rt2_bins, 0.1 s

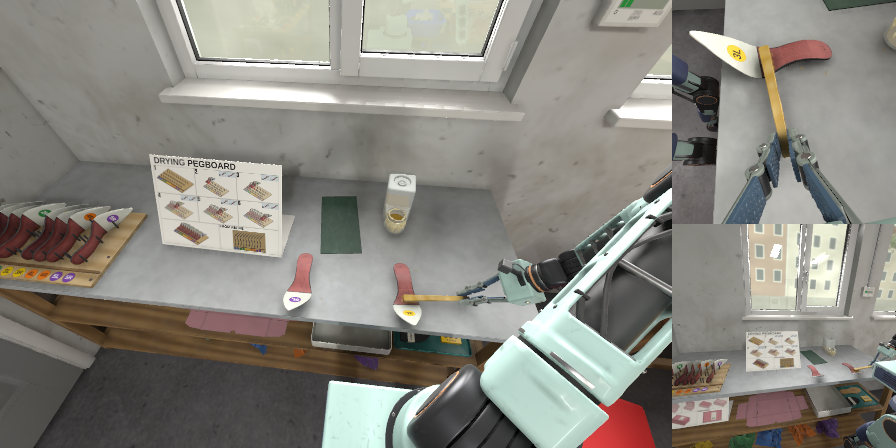R 391 -189 36, 10 55 -83, 98 9 18, 13. Base. Head 6 49. Camera -2 143 761, 66 7 -75, 10 -99 0

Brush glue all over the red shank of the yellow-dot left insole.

0 128 137 129 128 128 128 238 128 128 128 128 128
